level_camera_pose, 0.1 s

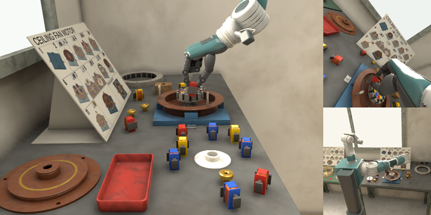R 80 221 801, -19 97 17, -98 -20 5, 3, tips 15 34 124, 16 60 126, 7 45 63, -10 42 56, -22 41 51. Base. Camera 332, -1 34 94, 100 4 0
R520555450481597517402480505003t500500500i500500500m500500500r500500500l500500500 B500500500

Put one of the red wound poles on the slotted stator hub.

R520557451482597517402481504000t506540478i508460476r499502499
